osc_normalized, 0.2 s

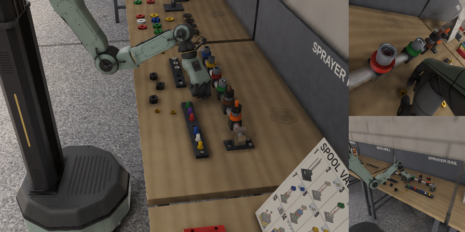R 631 -128 817, -8 15 -99, 47 -86 -17, 15, tips 22 33 129, 23 80 131, 8 52 90, -13 48 80. Base. Camera 502 -1509 1685, 2 82 -58, 100 -3 -1

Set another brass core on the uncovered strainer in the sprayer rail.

[-0.001, 0.006, -0.065, 0.000, 0.000, 0.000, 0.87, 0.000, 0.028, -0.003, 0.000, -0.026, 0.000, 0.000, 0.000, 0.000, 0.000, 0.000, 0.000, 0.000, 0.000, 0.000]
